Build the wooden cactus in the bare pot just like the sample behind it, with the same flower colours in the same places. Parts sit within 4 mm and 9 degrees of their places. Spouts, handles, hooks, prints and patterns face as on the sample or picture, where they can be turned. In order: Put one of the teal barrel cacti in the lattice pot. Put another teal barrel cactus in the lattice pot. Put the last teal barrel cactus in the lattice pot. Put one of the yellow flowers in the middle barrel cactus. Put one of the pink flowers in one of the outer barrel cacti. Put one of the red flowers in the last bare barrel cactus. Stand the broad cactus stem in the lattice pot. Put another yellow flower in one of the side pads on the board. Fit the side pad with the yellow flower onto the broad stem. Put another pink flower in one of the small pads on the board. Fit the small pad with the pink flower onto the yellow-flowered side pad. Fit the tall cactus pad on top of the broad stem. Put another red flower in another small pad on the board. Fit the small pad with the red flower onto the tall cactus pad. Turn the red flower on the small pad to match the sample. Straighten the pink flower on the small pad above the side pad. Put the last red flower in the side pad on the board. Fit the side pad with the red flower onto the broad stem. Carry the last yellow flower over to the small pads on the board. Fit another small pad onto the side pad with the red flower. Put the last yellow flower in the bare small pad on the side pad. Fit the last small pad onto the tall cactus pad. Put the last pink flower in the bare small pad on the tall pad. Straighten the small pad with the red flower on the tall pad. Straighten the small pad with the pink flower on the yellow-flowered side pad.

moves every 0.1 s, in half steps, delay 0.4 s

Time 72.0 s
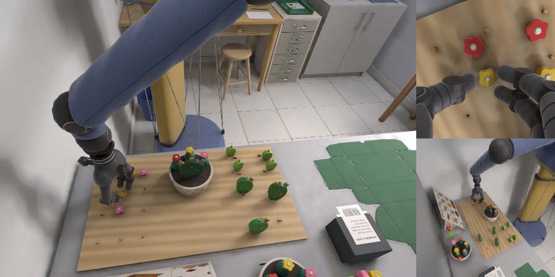C549 R434675342501600500523500597025t500476676i515523678m485523678e517518353

hold
Rt500504500i500496500m500495500
hold
hold
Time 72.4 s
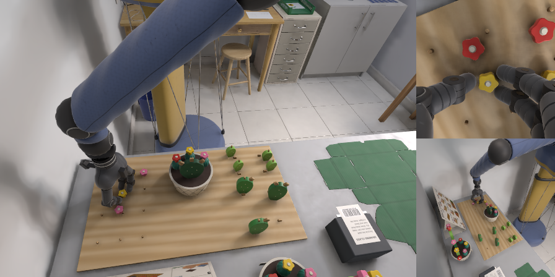C549 R434678342501600500523500597025t500476676i515523678m485523678e516519353

Rt500504500i500496500m500495500
Rt500499500m500501500
Ri500496500m500501500
Rt500507498i500496499m500494498
Rt500516495i500492497m500488496
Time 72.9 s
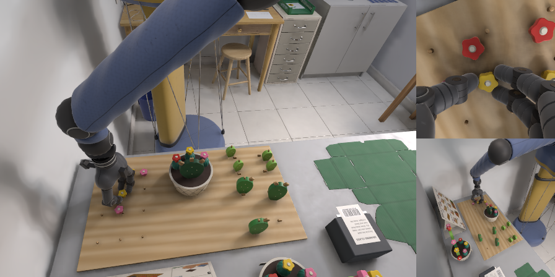C549 R434678342501600500522500597018t500479676i515520678m485519678e516519353

Rt500514495i500494497m500490496
Ri500492496m500489496
Rt500513495i500490496m500488496
hold
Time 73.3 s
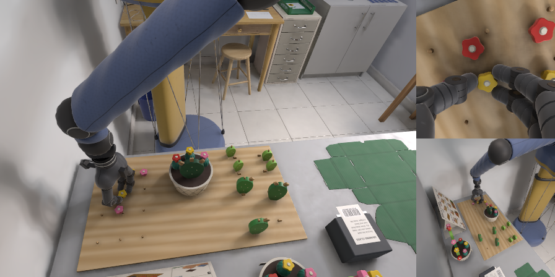C549 R435678342501600500522500597017t500479676i515517678m485518678e516519353

hold
R507472500500498500500
R522448497501496497500
R555444488501494494500
